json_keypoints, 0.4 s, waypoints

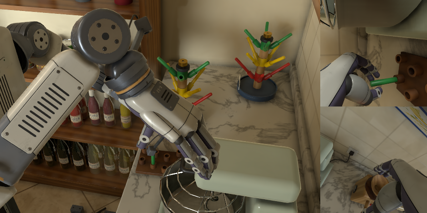R 619 -87 555, 0 0 -100, 100 0 0, 96, tips 15 -12 123, 21 106 124, 4 106 125, -13 107 122, -28 104 102. L 567 379 92, 20 61 -76, -95 31 0, 18, tips 15 -29 124, 24 -63 125, 6 -62 125, -10 -40 66, -21 -39 59. Base. Camera 740 -461 969, -28 72 -63, 93 36 -1
{"right": {"points": [618.8, -86.7, 675.1, 560.8, -86.7, 555.1, 676.8, -86.7, 555.1], "thumb": [14.9, -12.0, 123.1], "index": [21.1, 105.6, 124.2], "middle": [3.9, 106.3, 125.3], "ring": [-12.6, 106.7, 121.6], "little": [-28.1, 104.4, 102.2]}, "left": {"points": [543.4, 305.5, 184.2, 549.2, 384.9, 92.5, 585.8, 373.0, 92.5], "thumb": [15.3, -29.3, 124.0], "index": [24.0, -63.2, 124.9], "middle": [5.9, -62.4, 125.3], "ring": [-9.7, -40.2, 65.7], "little": [-21.1, -39.4, 59.4]}, "base": [0.0, 0.0, 0.000]}

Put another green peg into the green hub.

{"right": {"points": [618.9, -86.5, 675.1, 560.8, -86.5, 555.1, 676.8, -86.5, 555.1]}, "left": {"points": [543.2, 305.5, 184.3, 553.4, 383.6, 92.5, 581.1, 374.5, 92.5], "thumb": [15.3, -34.0, 124.6], "index": [24.1, -59.2, 126.0], "middle": [5.9, -56.6, 125.8], "ring": [-9.9, -40.1, 65.8], "little": [-21.2, -39.2, 59.7]}}
